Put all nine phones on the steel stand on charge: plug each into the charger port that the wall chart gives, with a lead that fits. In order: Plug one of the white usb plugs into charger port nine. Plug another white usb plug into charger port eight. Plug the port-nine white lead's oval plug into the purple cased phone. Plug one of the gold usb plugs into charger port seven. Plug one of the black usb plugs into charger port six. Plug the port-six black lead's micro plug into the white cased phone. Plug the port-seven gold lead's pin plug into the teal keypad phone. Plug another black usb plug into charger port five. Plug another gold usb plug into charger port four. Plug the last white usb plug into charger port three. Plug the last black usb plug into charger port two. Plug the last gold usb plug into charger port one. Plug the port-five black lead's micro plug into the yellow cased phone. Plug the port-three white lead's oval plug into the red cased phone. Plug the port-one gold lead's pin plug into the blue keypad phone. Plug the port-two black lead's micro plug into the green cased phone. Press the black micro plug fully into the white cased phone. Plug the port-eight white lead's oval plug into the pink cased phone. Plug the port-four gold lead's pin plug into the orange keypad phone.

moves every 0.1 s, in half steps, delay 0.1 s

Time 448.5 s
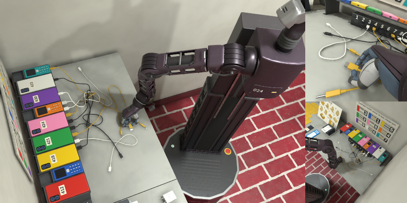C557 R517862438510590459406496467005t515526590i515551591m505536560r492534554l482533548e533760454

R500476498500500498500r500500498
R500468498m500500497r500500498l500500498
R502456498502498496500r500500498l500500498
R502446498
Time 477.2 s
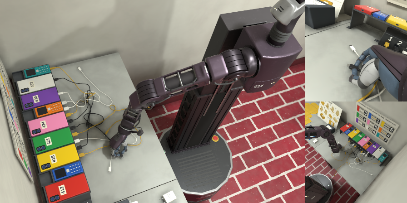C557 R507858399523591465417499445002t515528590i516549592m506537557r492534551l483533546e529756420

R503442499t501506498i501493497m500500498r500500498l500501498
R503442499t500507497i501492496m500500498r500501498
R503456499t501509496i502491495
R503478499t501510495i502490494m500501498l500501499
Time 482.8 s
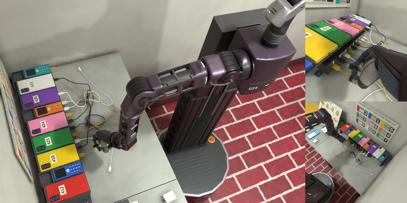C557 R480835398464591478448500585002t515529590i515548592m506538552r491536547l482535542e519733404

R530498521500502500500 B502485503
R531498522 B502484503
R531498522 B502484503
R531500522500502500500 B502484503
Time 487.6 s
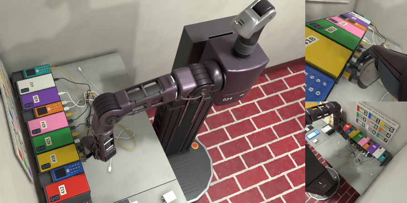C557 R466838394470595491461497592002t516528590i515548592m506538552r491536547l482535542e494733386

R497498498
R497500498
R497500498t501506497
Rt501508497i501492496
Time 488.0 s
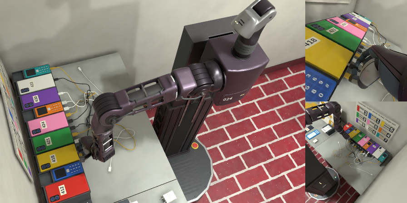C557 R465838393470595491461496592002t515528590i515548592m506538552r491536547l482535542e494733386

Rt502509496i502491495
Rt502510495i502490494
Rt502511494i502489493
Rt502512494i502487492
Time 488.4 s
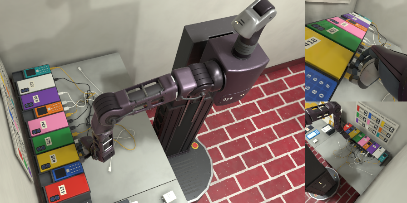C557 R465838393470595491461496592002t515529590i516548592m506538552r491536547l482535542e494733386

R498498499t503517490i503483488
R496498495500502500500t503518490i501482487
R495498497
R493498496500502500500
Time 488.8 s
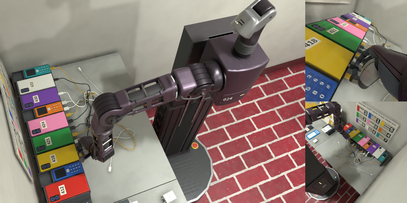C557 R465838393470595491461496592001t514529590i516549592m506538552r491536547l482535542e494733386

R491500495502502501500
R493500493
R491500492500502500500
hold
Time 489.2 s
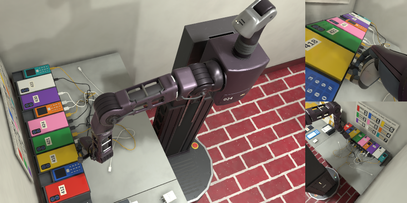C557 R464838393470595492462496593001t513529590i515549592m506538552r491536547l482535542e494734386

R493500496
hold
hold
R499500497t503510495i502489494
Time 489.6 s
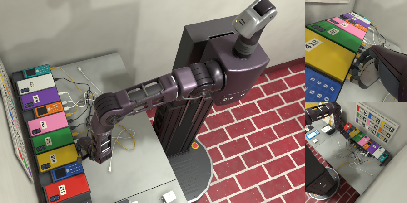C557 R464838393470595492463496593001t513529590i515549592m506538552r491536547l482535542e494734386

R504500500t501500500i500499500
Rt500498500i500502500
Rt499496500i499505500
Rt499492501i499509499m500499502r500500501l500500501
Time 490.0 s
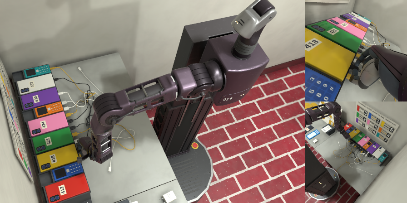C557 R464838393470595492463496593003t514528590i515549593m506538552r491536547l482535542e494734386

R503498502499502502500t500492501m500499505r501497503l501498504
R510494504t501497500i499504499m500500506r500498505l500499503
R516490505498500503500m500500505r500499503l501498505
R523486509497498505500m500500505r500500502l500499503
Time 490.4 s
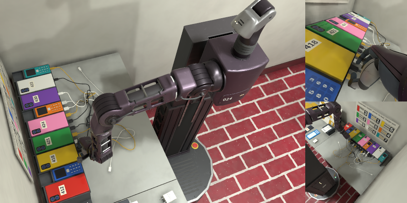C557 R464838393469595492464496593014t513521591i514557592m506537556r492533550l482534545e494733386

R532484513493496507500r500501503l500499503
R549476520492496509500m500500503r500501503
R562472526491496511500r500501503
R554472523492498509500r500500502l501500501
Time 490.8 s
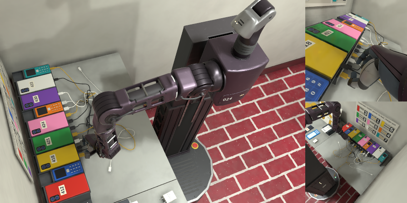C557 R470835396465593487462498592012t514522590i514557591m506537561r492534553l482533549e494730385

R541480518
R523488509499500502500
hold
hold
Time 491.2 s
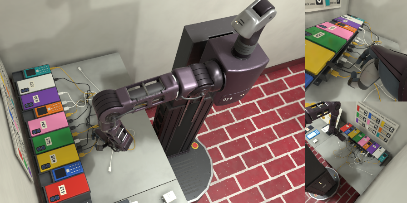C557 R479830399461591483461500592012t514522590i514557591m506537562r492534555l482533550e494727385

hold
hold
B503501499
B512506495
B524512489
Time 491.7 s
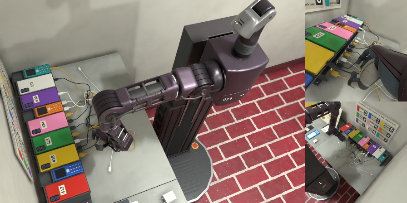C557 R479830399461591483461500592012t514522590i514557591m506537562r492534555l482533550e494727385

B536518484
B545522481
B552525478
B554526477
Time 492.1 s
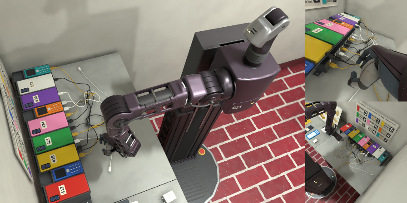C557 R489830393460591485465500594012t514522590i514557591m506537562r492534555l482533550e503727378

B552525478
B548523480
B540519483
B530515487
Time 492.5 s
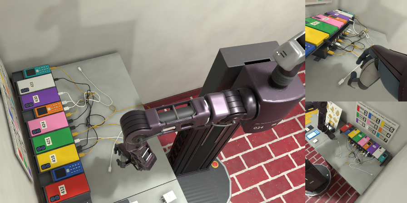C557 R504830383459591488471500596012t514522590i514557591m506537562r492534555l482533550e517727367

B517509492
B508503496
B511500495
B524499490
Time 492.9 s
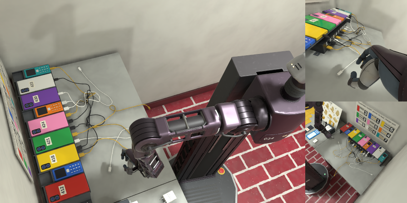C557 R510830379459591489474500597012t514522590i514557591m506537562r492534555l482533550e522727363

B539499483
B550499479
B558499476
B559498475
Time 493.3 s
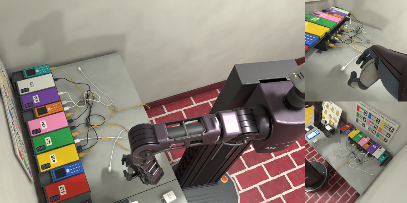C557 R511830370459591491478500598012t514522590i514557591m506537562r492534555l482533550e523727353

B555498476
B550499478
B539499483
B526499489
